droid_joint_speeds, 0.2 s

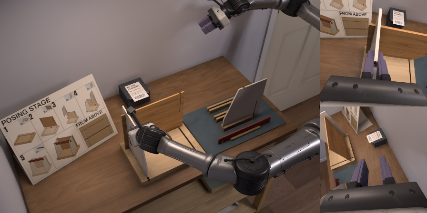R joints 96 27 -78 89 -103 52 22, 655 -10 381, 58 59 -57, 71 -70 0, 28. L joints 101 69 -109 70 -43 39 -51, 650 530 248, 71 -41 -56, -50 -87 0, 6. Torso joints 498. Base. Camera 112 1206 1293, 37 -58 -73, -85 -53 -1

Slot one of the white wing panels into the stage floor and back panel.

[0.00, 0.00, 0.00, 0.00, 0.00, 0.00, 0.00, 0.70, -0.02, -0.01, 0.00, 0.00, 0.00, -0.02, 0.00, 1.00, 0.000, 0.000, 0.000, 0.00]
